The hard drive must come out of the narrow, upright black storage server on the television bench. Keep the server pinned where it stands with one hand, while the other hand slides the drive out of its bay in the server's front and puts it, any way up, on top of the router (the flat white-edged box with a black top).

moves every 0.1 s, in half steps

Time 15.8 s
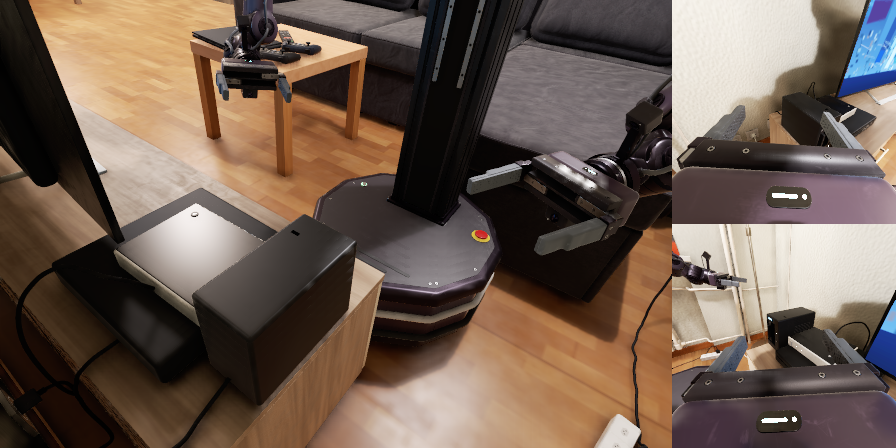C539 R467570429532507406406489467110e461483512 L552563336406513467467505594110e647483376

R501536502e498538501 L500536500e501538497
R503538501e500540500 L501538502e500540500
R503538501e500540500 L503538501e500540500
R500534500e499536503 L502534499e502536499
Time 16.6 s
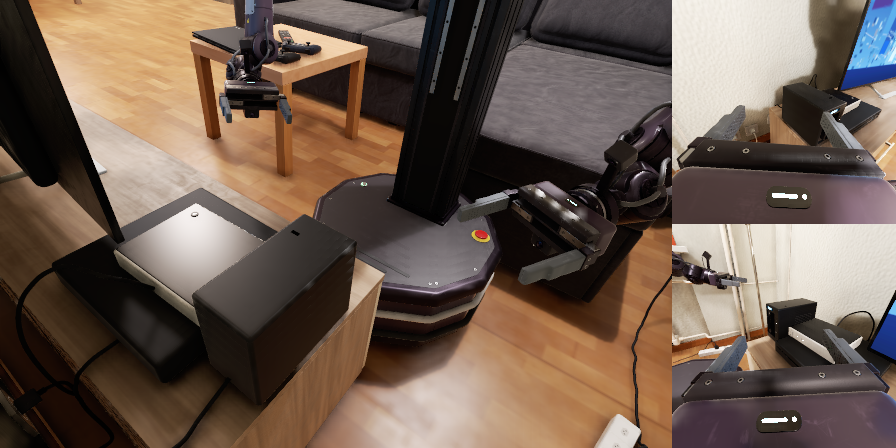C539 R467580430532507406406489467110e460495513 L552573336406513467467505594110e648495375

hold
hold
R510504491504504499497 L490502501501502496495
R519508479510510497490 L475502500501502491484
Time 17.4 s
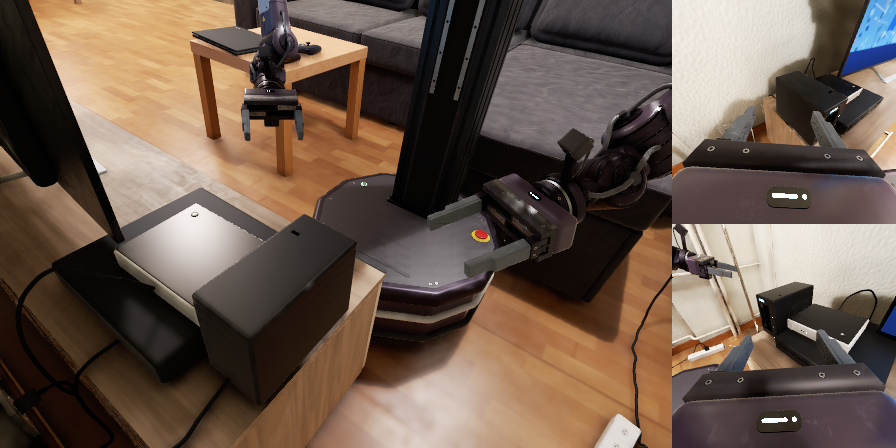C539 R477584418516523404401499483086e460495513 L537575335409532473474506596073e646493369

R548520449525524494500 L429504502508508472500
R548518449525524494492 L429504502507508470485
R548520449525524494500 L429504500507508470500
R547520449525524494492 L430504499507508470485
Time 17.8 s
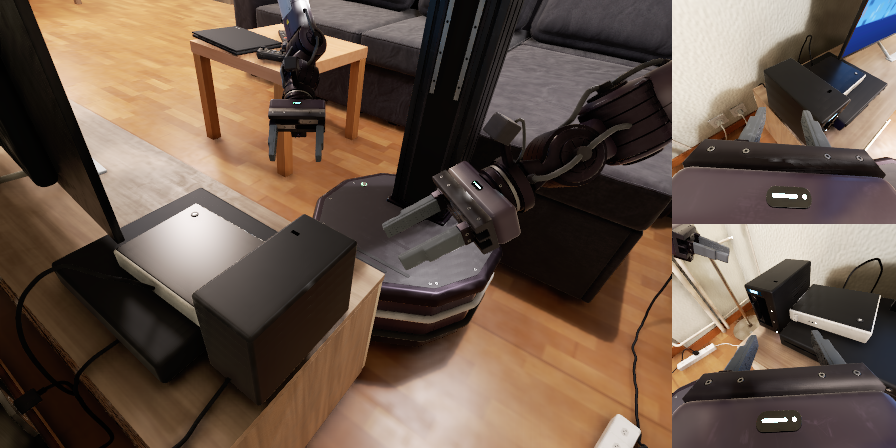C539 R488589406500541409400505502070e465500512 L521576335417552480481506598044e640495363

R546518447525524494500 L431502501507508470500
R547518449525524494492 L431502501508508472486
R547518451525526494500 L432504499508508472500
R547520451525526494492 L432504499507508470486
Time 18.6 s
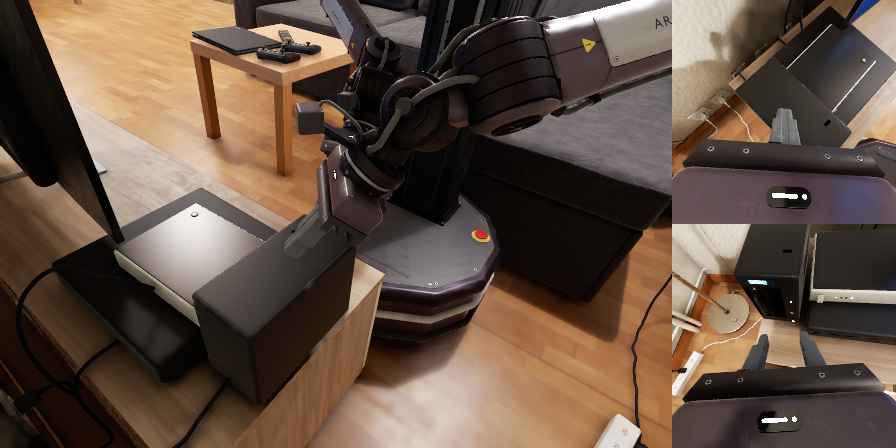C539 R509598383476574437409506542038e493522494 L490580335444583496494500600000e604506351

R552518454525524494500e541532400 L450530502501502489500
R550516452525524494494e537524393 L466530500
R543518450523522493500e532512393 L484526501500500500500
R529522453519518494500e532502405 L494518500
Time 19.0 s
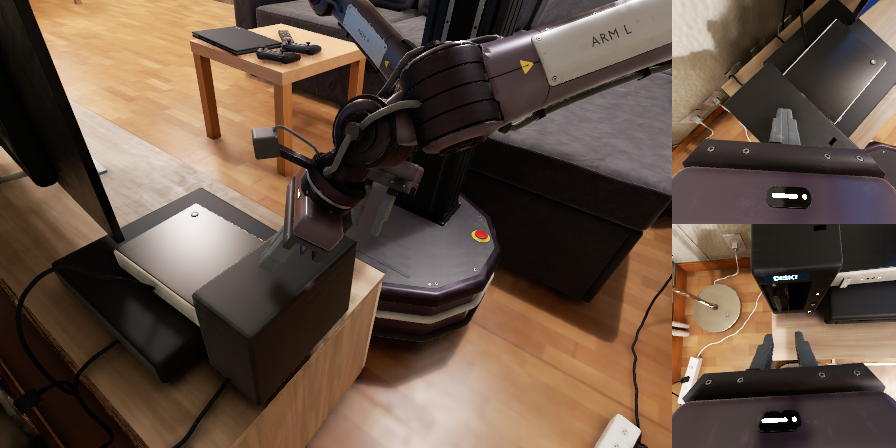C539 R519603371471585456418501557031e501527471 L483587335447585497494500600000e592508352

R507524462511510496500 L498516501
R492520475504504499500 L499514503
R492510488 L499508504
hold
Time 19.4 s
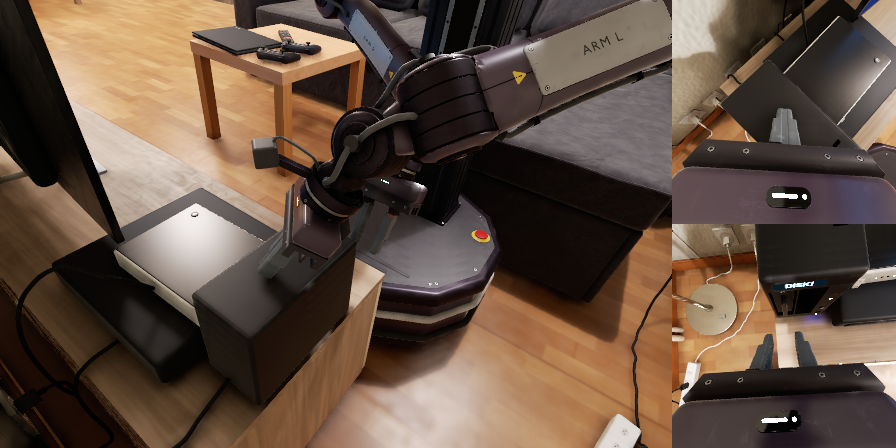C539 R519606366470587460420500560031e505526462 L483589335447584497494500600000e591508352

L501502502
R499500503
hold
hold
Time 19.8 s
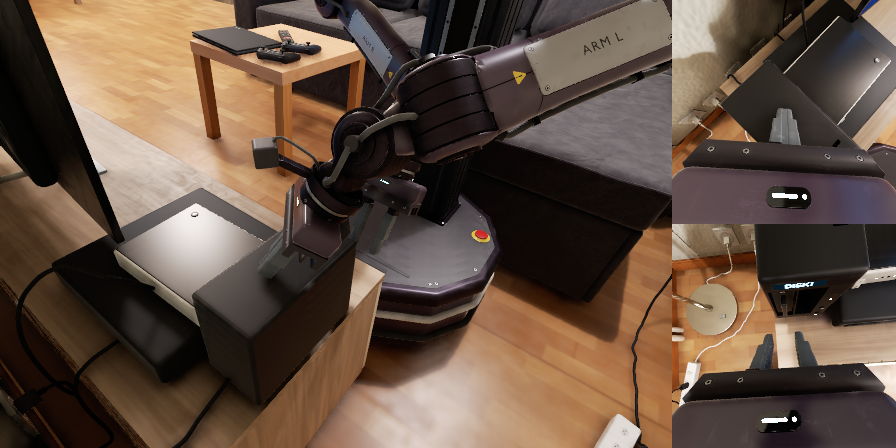C539 R519606366470587460420500560031e505526462 L483589335446584497494500600000e591508352

R499498503
hold
R499498503
hold
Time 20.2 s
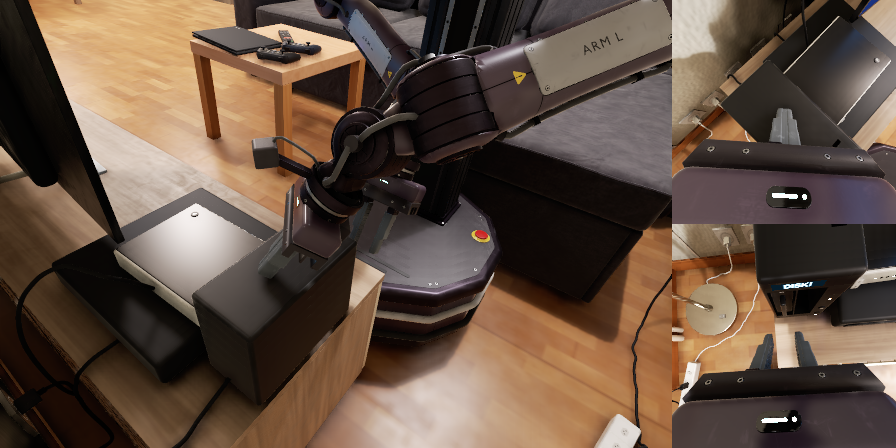C539 R518606367470587460420500560031e505526463 L483589335446584497494500600000e591508352

hold
hold
R491510492 L501506502
R482520483 L501510502
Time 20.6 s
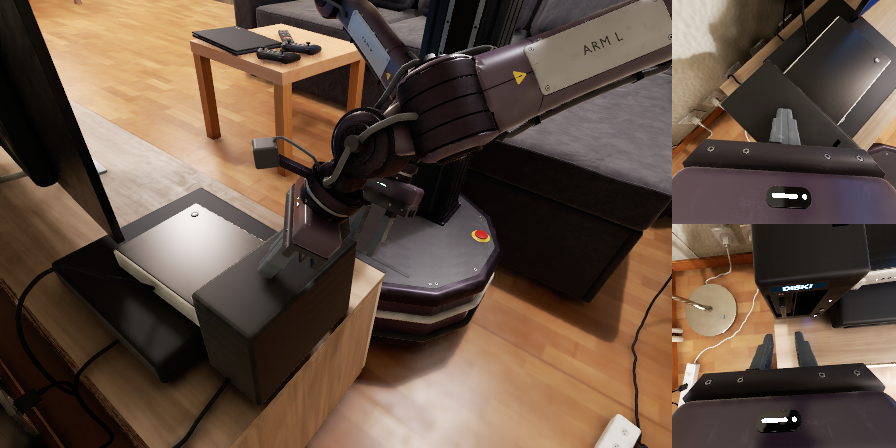C539 R517608365470586460420500560031e505526462 L483589335446584497494500600000e591508352

R475526475
R473528469500498500500
R477520474
R484510482
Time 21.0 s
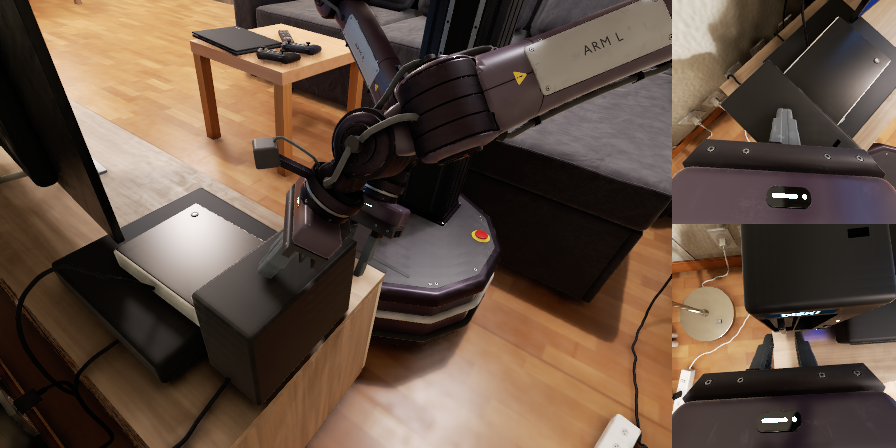C539 R512613359470587460420499559031e505526456 L483589335446584497494500600000e591508352

R492502490
hold
hold
R499498503500500500470
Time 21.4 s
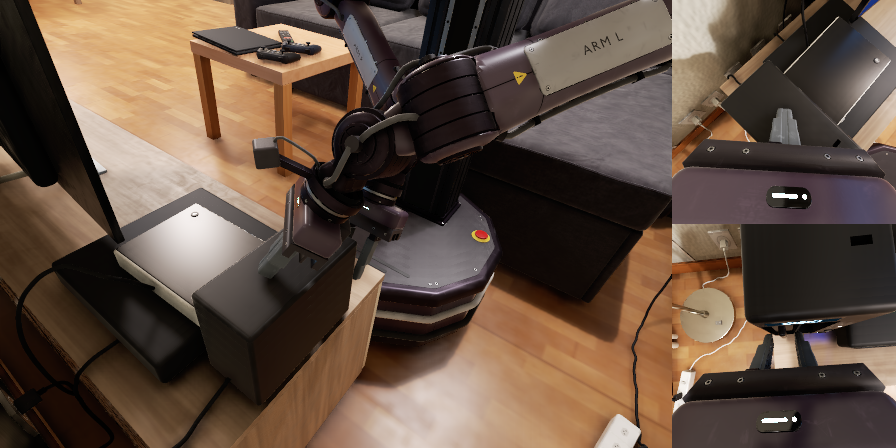C539 R511613358470587460420500559031e505525455 L483589335446584497494500600000e591508352

hold
hold
hold
hold
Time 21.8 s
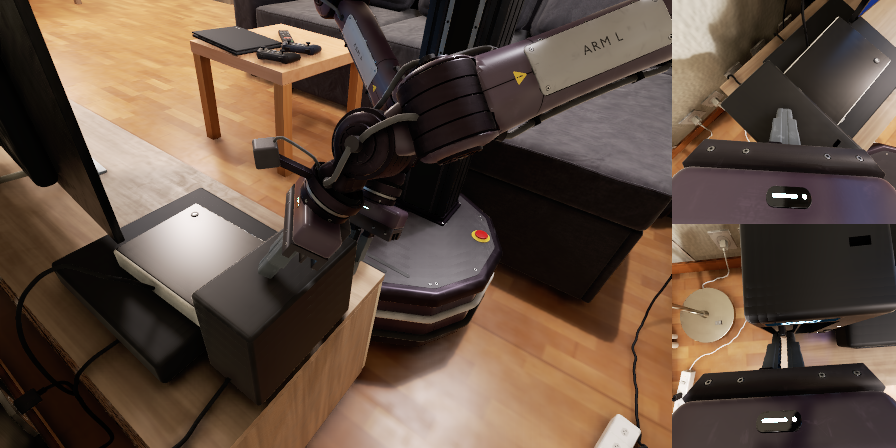C539 R511613359470587460420500559008e505525455 L483589335446584497494500600000e591508352

hold
hold
hold
R504500507
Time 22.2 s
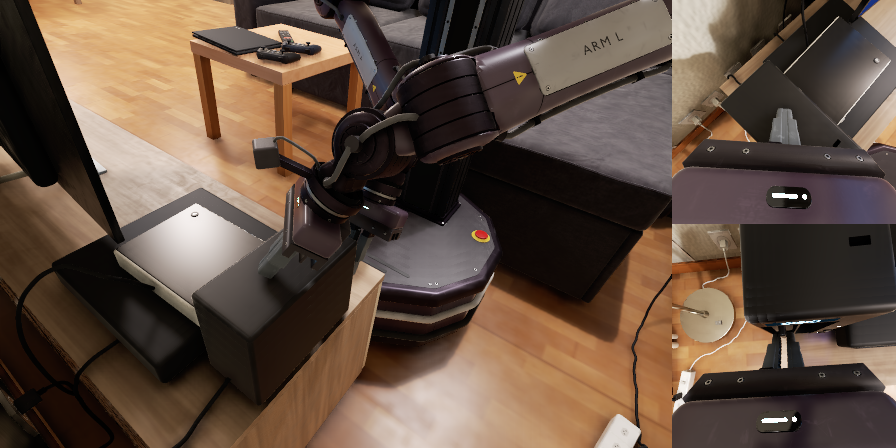C539 R511613359470586460420500559008e505525455 L483589335446584497494500600000e591508352

R513500519
R523500532
R528500539
R531500543
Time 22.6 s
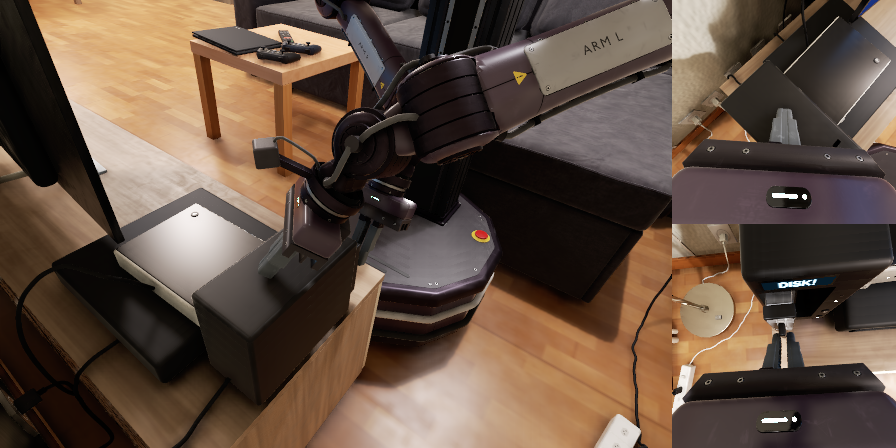C539 R516613366470586460420500559008e505526460 L483589335446584497494500600000e591508352

R531500545
R529500539e512502525
R523500531
R515500520500500500540
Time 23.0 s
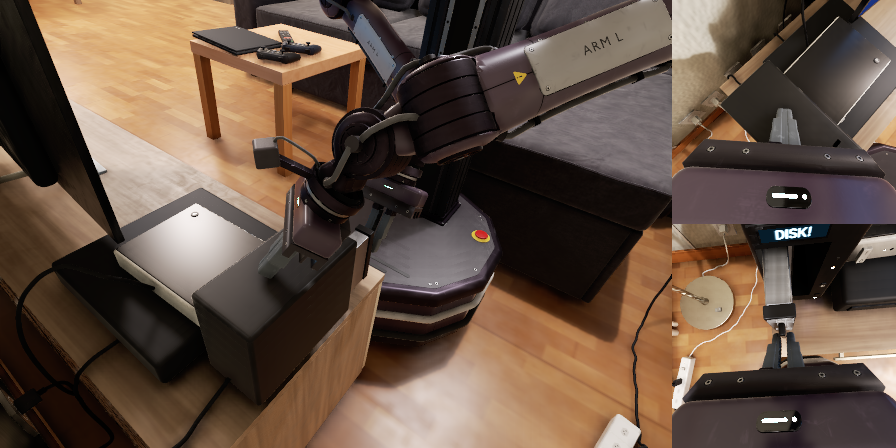C539 R522613374470586459420500559008e507527465 L483589335446584497494500600000e591508352

R506500511
R501500504
hold
hold
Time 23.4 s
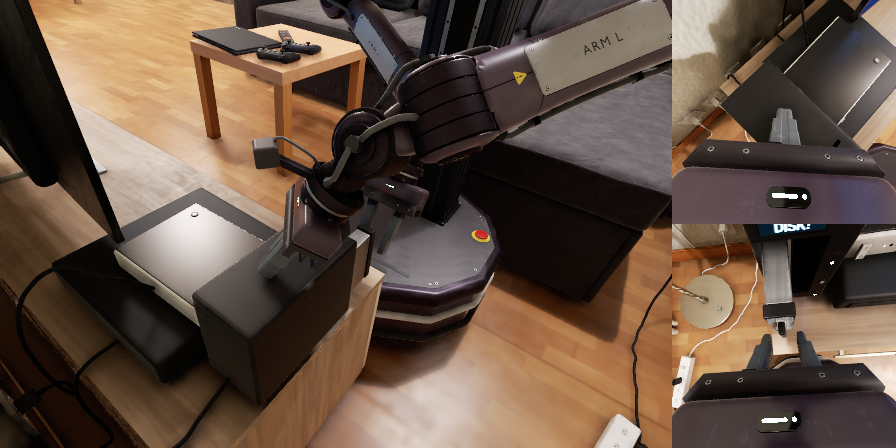C539 R523613374470586459420500560044e507527466 L483589335446584497494500600000e591508352

hold
hold
hold
hold
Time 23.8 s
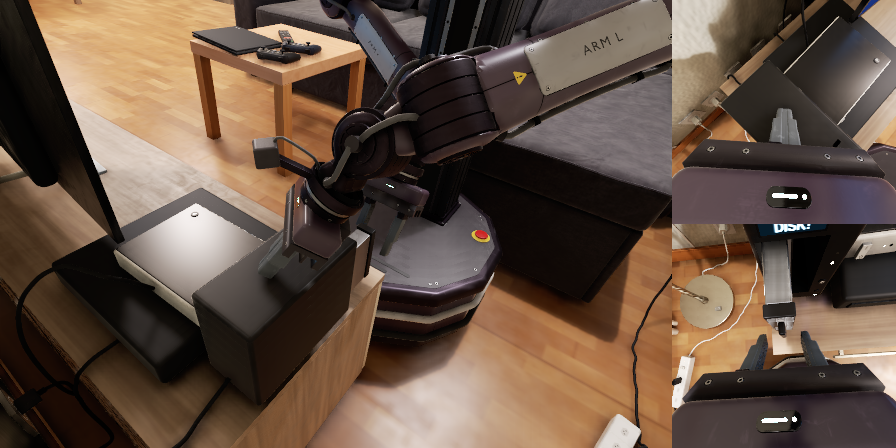C539 R523613374470586460420500559048e507527466 L483589335446584497494500600000e591508352

hold
R492496490
R485494480
R475490468
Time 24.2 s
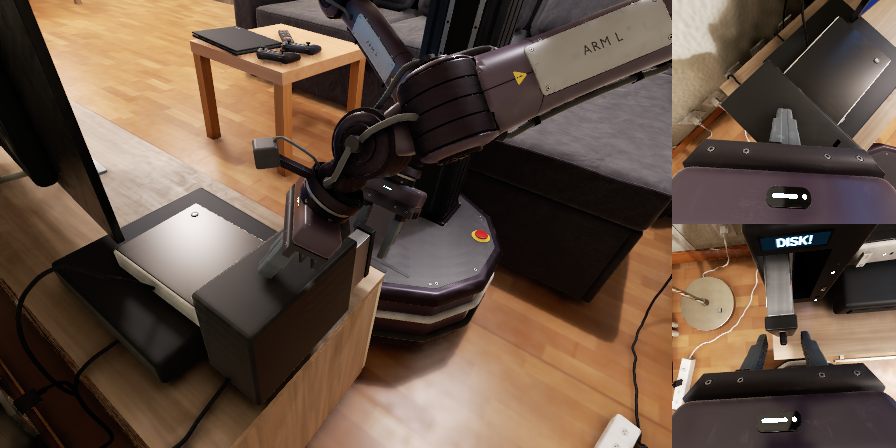C539 R521612371470586460420500559048e507527465 L483589335446584497494500600000e591508352

R468488460
R467488458
R470488459
R475488468
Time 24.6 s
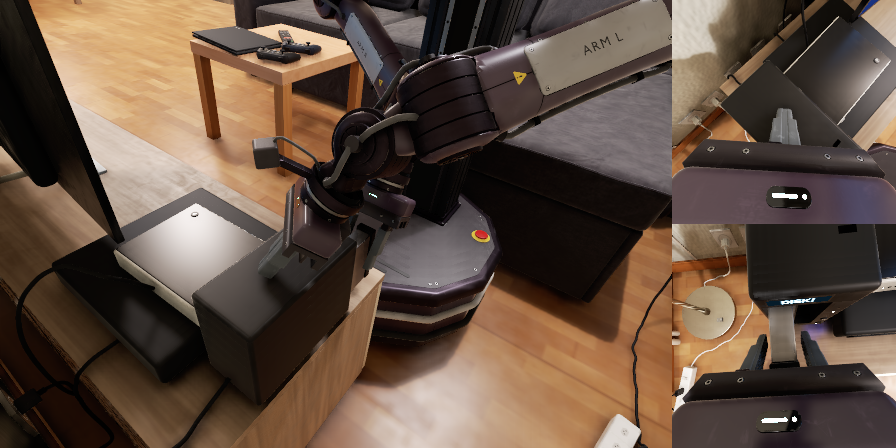C539 R514610362470586459420500559048e504526459 L483589335446584497494500600000e591508352

R482492478
hold
R497498499
R498498501500500500460
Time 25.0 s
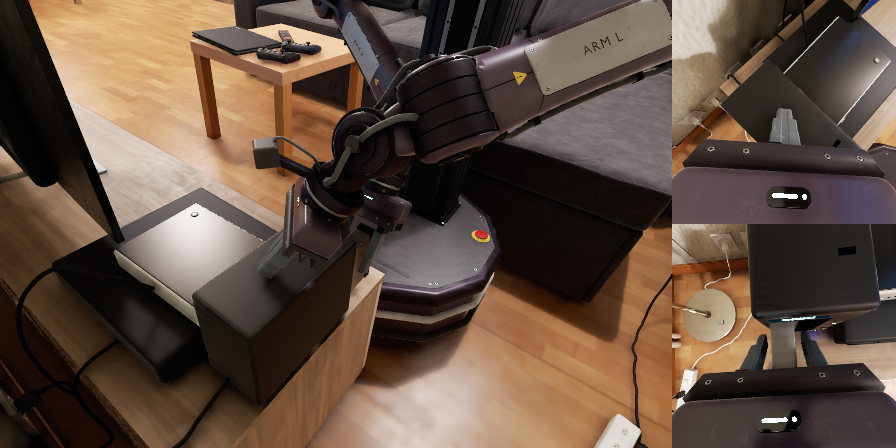C539 R512609360470586460420500559048e504526458 L483589335446584497494500600000e591508352

R498500501500500500460
R500500500500500500460
hold
R501498502499500498464
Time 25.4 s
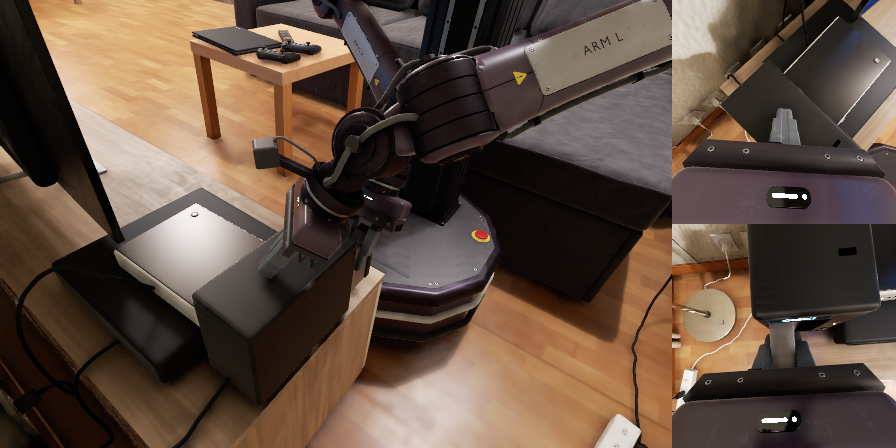C539 R512609360470586460420500560027e504526457 L483589335446584497494500600000e591508352

hold
R501498504
R508498512
R516498524
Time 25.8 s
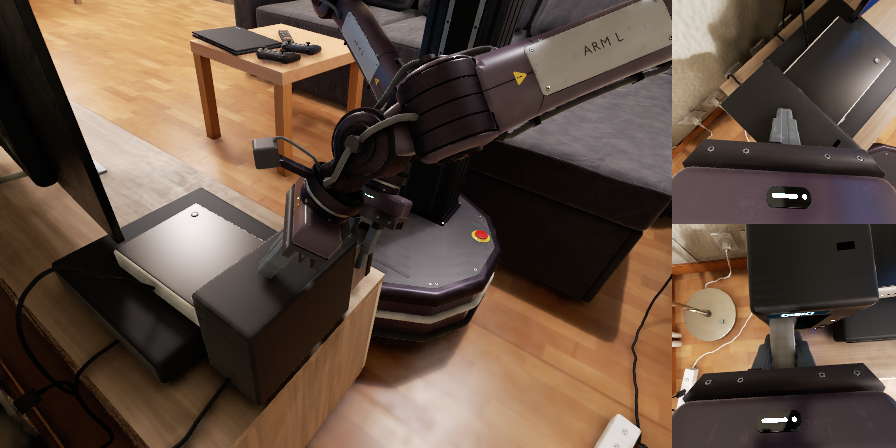C539 R513609361470586459420500559027e503526458 L483589335446584497494500600000e591508352

R527498538
R533496544e513502527
R536496547
R534496548500500500500
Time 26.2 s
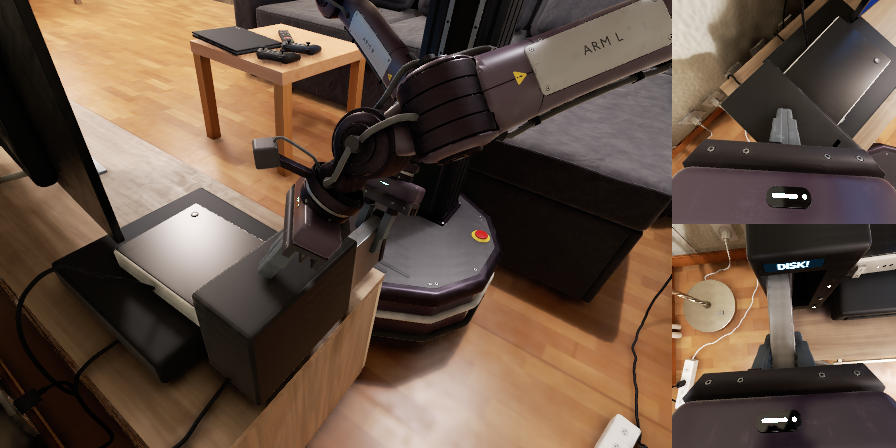C539 R520609371470587460420500559027e505527465 L483589335446584497494500600000e591508352

R534496546
R533496544
R526496536
R519496525
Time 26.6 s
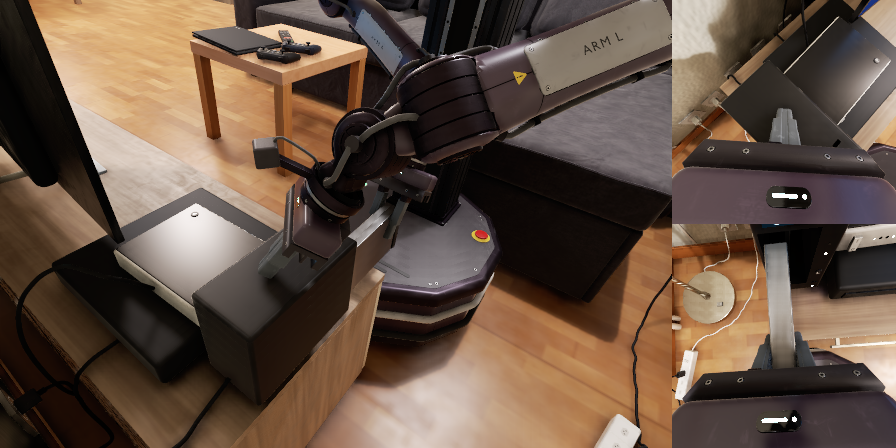C539 R527609380470587460420500560027e506527470 L483589335446584497494500600000e591508352

R511496513
hold
hold
R489484510
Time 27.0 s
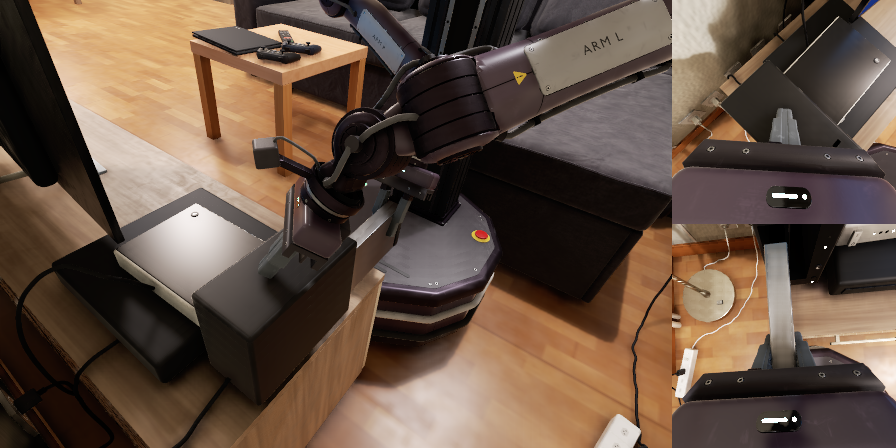C539 R528609381471587460420500559027e507527470 L483589335446584497494500600000e591508352

R475470521
R458458533e448498536
R446442541e426494537
R438436548e419488541
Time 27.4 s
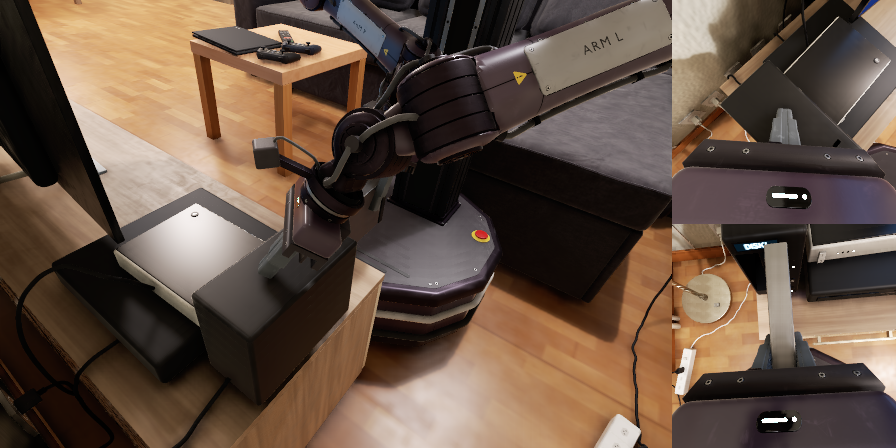C539 R518598389471587460420500559027e495526478 L483589335446584497494500600000e591508352

R433436547e411480535
R423440535e412472533
R414446520
R408460494
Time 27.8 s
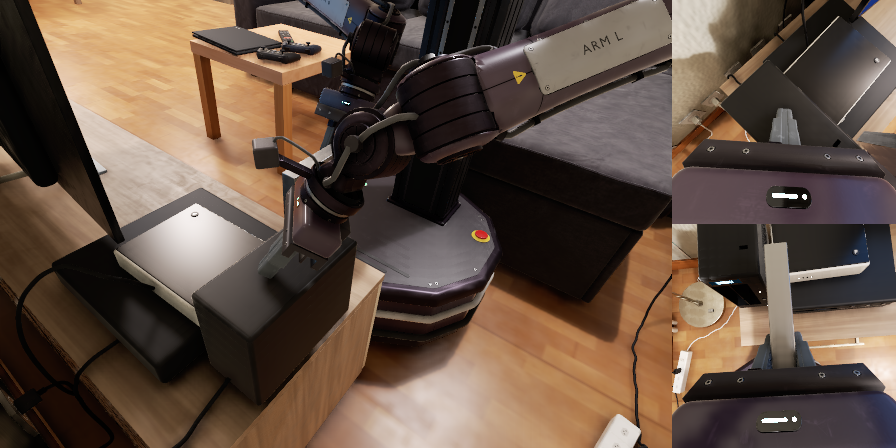C539 R500586395471587460419500559027e477520487 L483589335446584497494500600000e591508352

R405474472499498503500
R406486457
R410494449
R413496444498498501500e522510497
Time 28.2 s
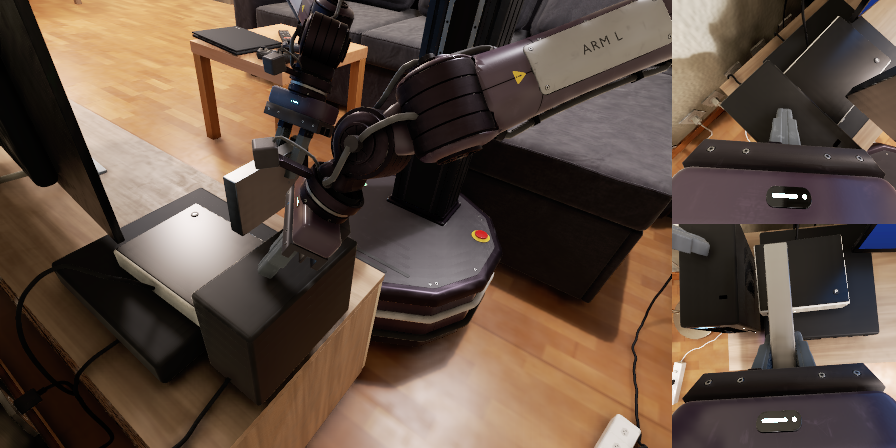C539 R480585385471587460419500558027e474517491 L483589335446584497494500600000e591508352

R413494444e529516484
R413496444e522518470
R414496444e512516458
R423504451497498503500e506512454
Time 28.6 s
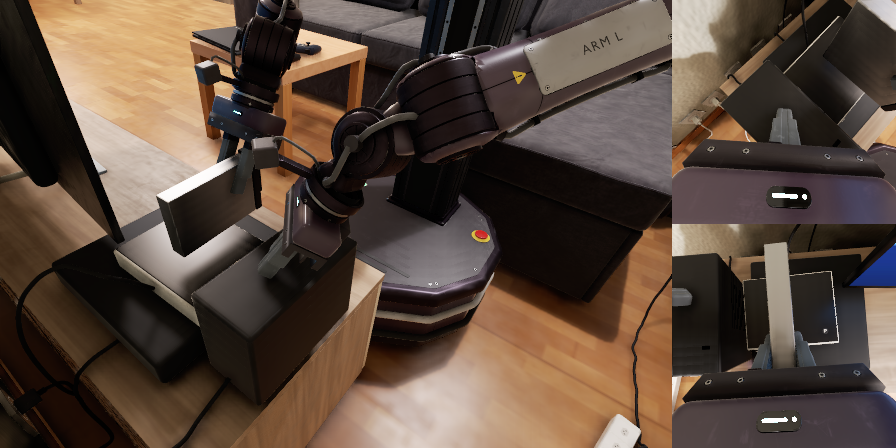C539 R461585373472587460418500557027e479521485 L483589335446584497494500600000e591508352

R436512460
R465522478498500501500
R489526493
R503522501
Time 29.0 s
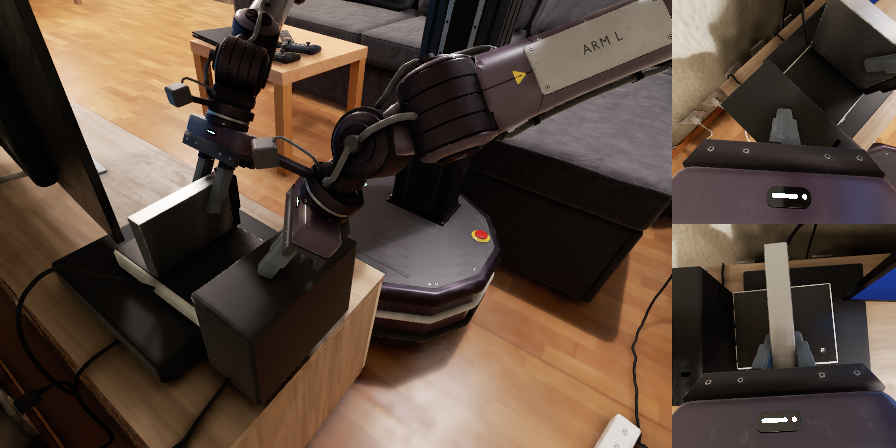C539 R454591369472587459418500557027e479522479 L483589335446584497494500600000e591508352

R500512500
R500506500
hold
hold
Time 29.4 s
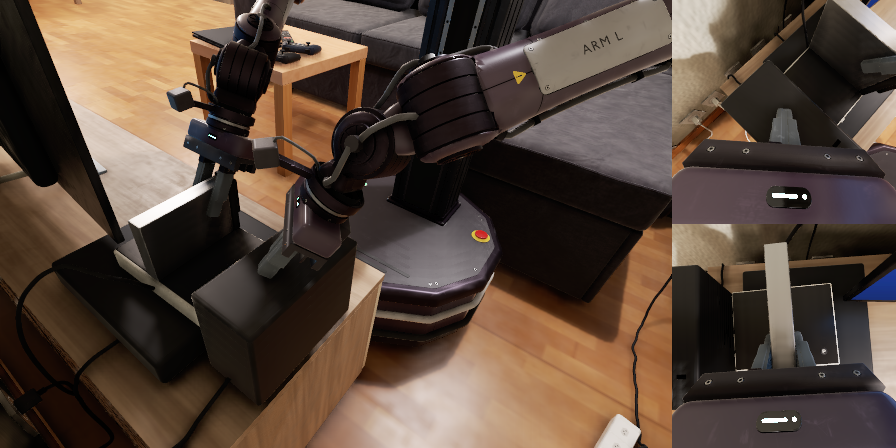C539 R454592368471586458418500557027e479522478 L483589335446584497494500600000e591508352

R501506502500500500525
hold
hold
hold
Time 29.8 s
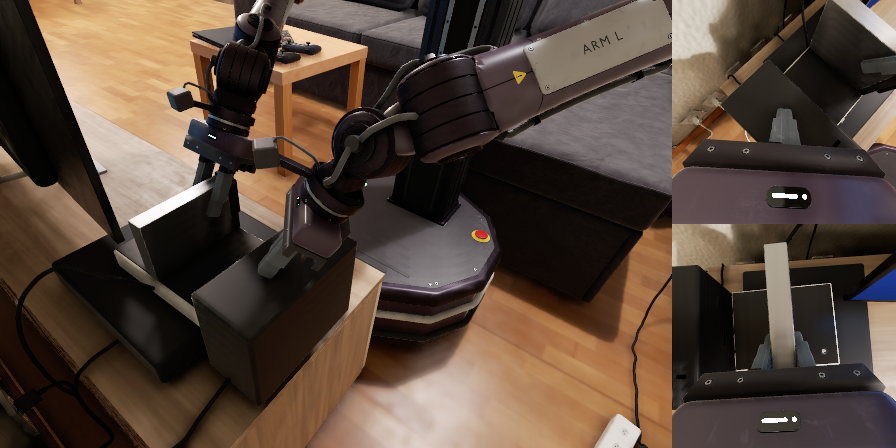C539 R454592368471586459418500557034e479522478 L483589335446584497494500600000e591508352

hold
hold
hold
hold
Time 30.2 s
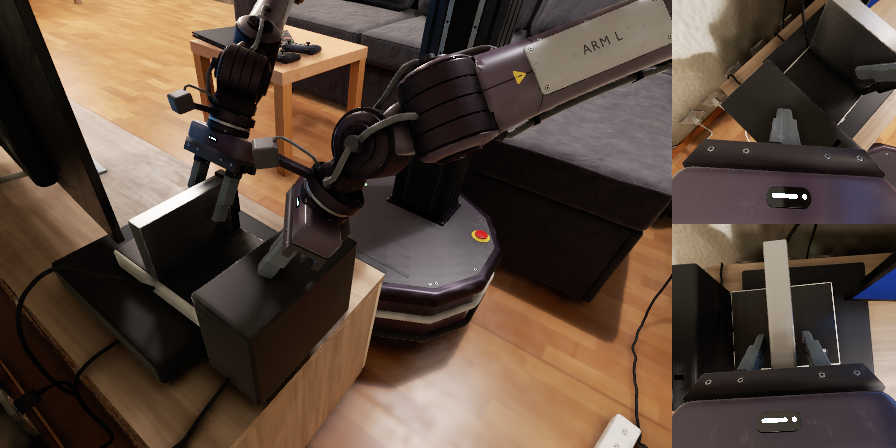C539 R454593368471586459418500557052e479522478 L483589335446584497494500600000e591508352

R504490505500500500506 L503504501
R508476512502500499500 L505490503
R516456522504500499511 L513470502499500498524
R523434532e511498534 L523446501499500498500
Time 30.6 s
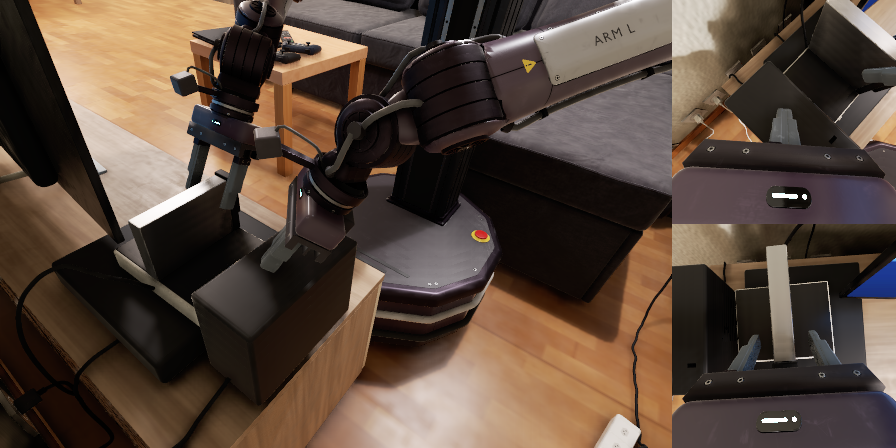C539 R456586372472587460418500557069e479522482 L485585335447585497494500600000e593507351

R528424539503500497511e517498539 L530438503501500496540
R527424538505500496500e519498534 L533440504500500494540
R521436531504500499505e520498523 L530450501500500494540
R516454524e519500515 L523464499501500496540
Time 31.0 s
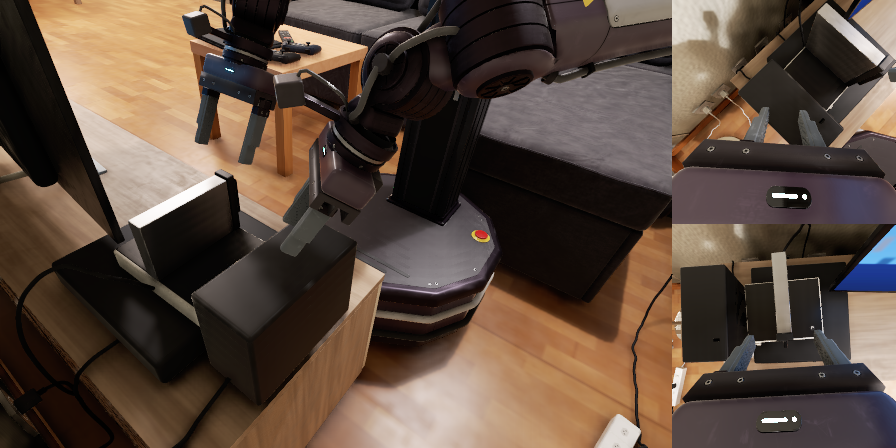C539 R462570379474589462418500557085e483521490 L492573335451587497494501600049e600504348

R509474514502500499500e513502506 L513478502501500497528
R502490506e506502498
Re503502495
hold
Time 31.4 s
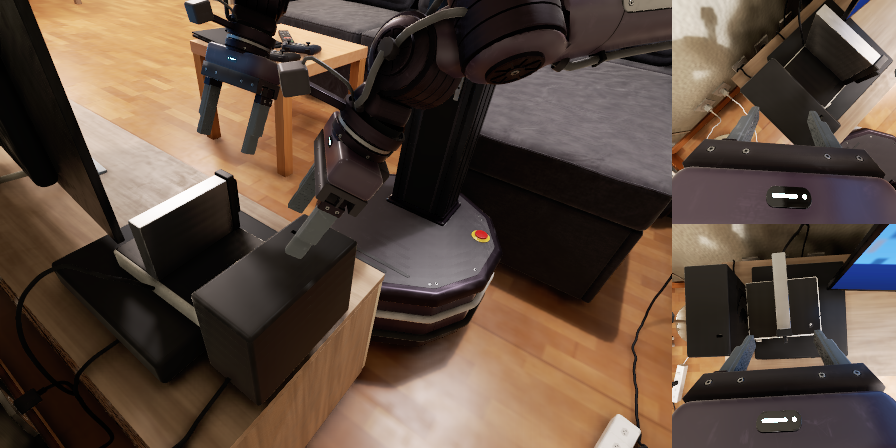C539 R462568380474589462418500557085e484521491 L493571335451587497494500600070e601503348

R503498501 L501498502
R503498501
hold
R503500501 L503498501
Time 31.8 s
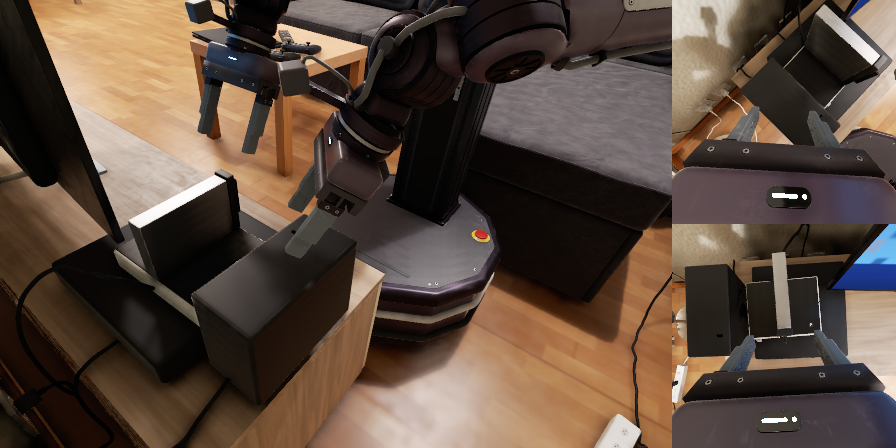C539 R462568380474589462418500557085e484521491 L493571335451587497494500600070e601503348

hold
R502498499 L501498502
hold
L501498502
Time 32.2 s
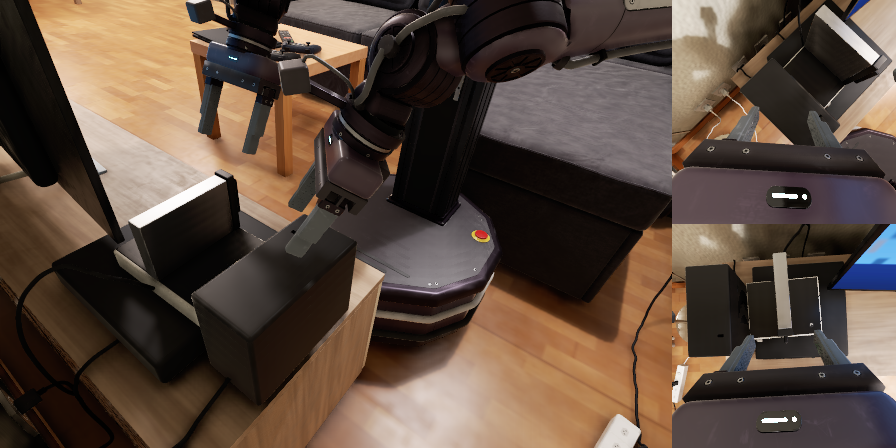C539 R463568380474589462418500557085e484521491 L493571335451587497494500600070e601503348

hold
hold
hold
hold
